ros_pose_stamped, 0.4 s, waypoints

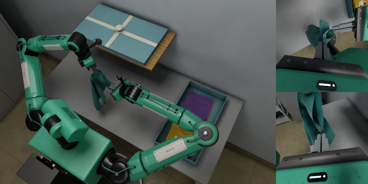R 417 42 335, 13 83 -55, 99 -16 0, 2. L 419 127 422, 0 -25 -97, -56 -80 21, 2. Base. Camera -51 -509 1452, 39 32 -86, 52 -85 -8
right_pose: {position: {x: 0.4170, y: 0.0415, z: 0.3351}, orientation: {x: -0.669, y: -0.570, z: -0.363, w: 0.309}}
right_gripper: {position: 0.0017}
left_pose: {position: {x: 0.4193, y: 0.1274, z: 0.4221}, orientation: {x: 0.949, y: -0.288, z: 0.039, w: 0.122}}
left_gripper: {position: 0.0021}
base: {forward: 0.0000, left: 0.0000, turn_left: 0.000}

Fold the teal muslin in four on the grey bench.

right_pose: {position: {x: 0.3985, y: 0.0742, z: 0.3598}, orientation: {x: -0.671, y: -0.620, z: -0.299, w: 0.276}}
right_gripper: {position: 0.0002}
left_pose: {position: {x: 0.3995, y: 0.1773, z: 0.4176}, orientation: {x: 0.973, y: -0.191, z: 0.023, w: 0.126}}
left_gripper: {position: 0.0000}
base: {forward: 0.0000, left: 0.0004, turn_left: 0.000}
